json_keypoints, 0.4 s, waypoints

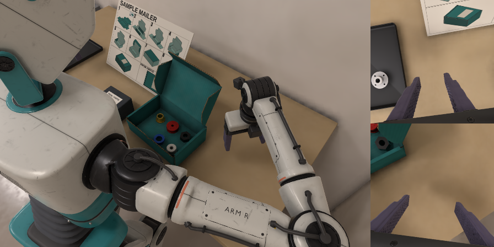R 382 -365 141, 18 1 -98, 63 -76 11, 100. L 462 433 125, 18 -5 -98, -23 -97 1, 52. Base. Camera -92 -424 790, 54 31 -78, 49 -87 0
{"right": {"points": [360.7, -365.1, 259.0, 343.8, -318.6, 134.3, 420.0, -410.4, 147.5]}, "left": {"points": [440.3, 439.3, 242.9, 453.7, 398.1, 125.4, 469.9, 467.8, 124.6]}, "base": [0.0, 0.0, 0.000]}

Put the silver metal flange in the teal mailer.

{"right": {"points": [360.5, -365.1, 259.3, 343.6, -318.6, 134.6, 419.8, -410.5, 147.8]}, "left": {"points": [474.9, 573.8, 220.9, 491.0, 533.5, 103.5, 507.4, 603.2, 103.6]}}
